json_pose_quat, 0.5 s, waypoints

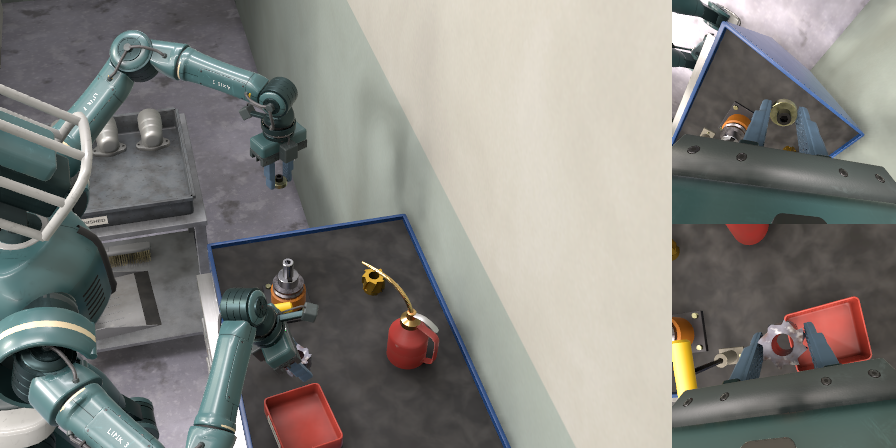R 469 -216 114, 46 4 -89, 9 -100 0, 49. L 519 207 182, -1 0 -100, 91 41 -1, 32. Base. Camera 262 -1141 1366, 20 69 -69, 97 -25 3
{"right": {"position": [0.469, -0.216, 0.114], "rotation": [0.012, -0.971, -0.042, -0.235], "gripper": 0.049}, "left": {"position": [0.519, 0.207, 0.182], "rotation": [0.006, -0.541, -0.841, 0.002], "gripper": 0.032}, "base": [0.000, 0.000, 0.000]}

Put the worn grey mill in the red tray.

{"right": {"position": [0.460, -0.275, 0.070], "rotation": [-0.002, -0.972, 0.008, -0.237], "gripper": 0.030}, "left": {"position": [0.519, 0.208, 0.182], "rotation": [0.006, -0.542, -0.840, 0.002], "gripper": 0.024}}
